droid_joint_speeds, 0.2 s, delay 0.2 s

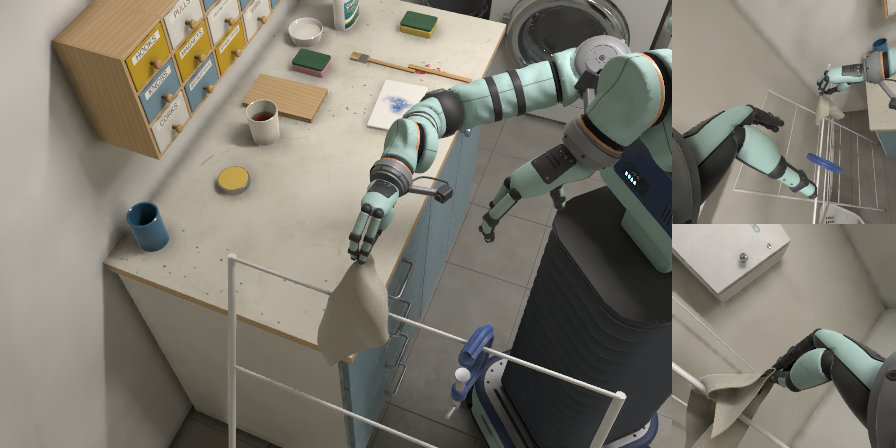R joints 70 31 -30 88 55 -44 32, 618 12 469, 60 53 -60, 45 40 80, 0, tips 12 33 104, 17 43 105, 4 40 104. L joints 130 56 -71 77 140 -125 95, 450 128 616, 0 0 -100, -100 0 0, 81, tips 13 10 103, 18 -89 104, 3 -89 105. Torso joints 373. Camera 808 527 1290, -17 -57 -80, -93 36 -5

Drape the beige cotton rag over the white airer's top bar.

[-0.35, 0.15, -0.01, 0.32, 0.00, 0.11, -0.06, 1.00, 0.000, 0.000, 0.000, 0.000, 0.000, 0.000, 0.000, 0.000, 0.000, 0.00, 0.00, 0.00, 0.00, 0.00, 0.00, 0.00, 0.00, 0.000, 0.000, 0.000, 0.000, 0.000, 0.000, 0.000, 0.000, 0.000, 0.000]
